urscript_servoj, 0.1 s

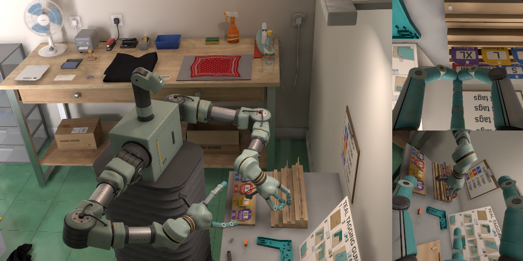R joints -25 100 11 124 -5 39 132, 403 -221 277, 31 93 -20, 89 -21 40, 142, tips 0 -82 147, 71 41 147, -71 41 147. L joints 84 13 -94 103 86 -119 85, 576 27 110, 60 16 -78, -61 73 -32, 4, tips 0 9 133, 8 -5 133, -10 -5 146. Torso joints 353. Base. Camera 875 -1336 1383, -36 75 -55, 92 38 -8
servoj([-0.4307, 1.7510, 0.1872, 2.1671, -0.0943, 0.6773, 2.3040]) # right
rq_move(0) # right
set_thumb([0.000, -0.082, 0.147]) # right
set_index([0.071, 0.041, 0.147]) # right
set_middle([-0.071, 0.041, 0.147]) # right
servoj([1.4663, 0.2248, -1.6344, 1.7937, 1.5017, -2.0788, 1.4912]) # left
rq_move(248) # left
set_thumb([0.000, 0.009, 0.133]) # left
set_index([0.008, -0.005, 0.133]) # left
set_middle([-0.010, -0.005, 0.146]) # left
set_torso([0.353])
set_base([0.000, 0.000, 0.0000])

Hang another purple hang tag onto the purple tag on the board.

servoj([-0.4299, 1.7507, 0.1866, 2.1676, -0.0947, 0.6769, 2.3044]) # right
servoj([1.4101, 0.1987, -1.6870, 1.7542, 1.3422, -2.0837, 1.5199]) # left
set_index([0.009, -0.005, 0.132]) # left
set_base([0.000, 0.000, -0.0001])
